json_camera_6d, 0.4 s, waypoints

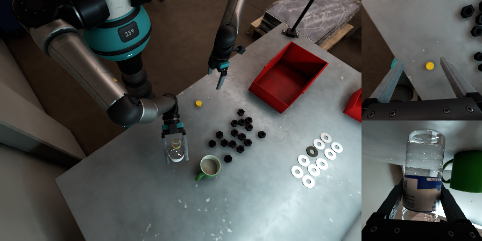R -14 149 703, 15 98 -9, 99 -14 9, 63. L 150 -184 811, -1 43 90, 37 84 -40, 80. Camera 786, 2 -43 -90
{"right": {"position": [-0.014, 0.149, 0.703], "rotation": [-0.074, 0.104, 0.992, 0.986, -0.141, 0.088], "gripper": 0.063}, "left": {"position": [0.150, -0.184, 0.811], "rotation": [0.931, -0.326, 0.165, 0.365, 0.843, -0.395], "gripper": 0.080}}

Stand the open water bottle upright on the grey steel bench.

{"right": {"position": [-0.014, 0.150, 0.705], "rotation": [-0.074, 0.103, 0.992, 0.986, -0.140, 0.088], "gripper": 0.053}, "left": {"position": [0.150, -0.184, 0.811], "rotation": [0.931, -0.327, 0.164, 0.366, 0.843, -0.394], "gripper": 0.080}}
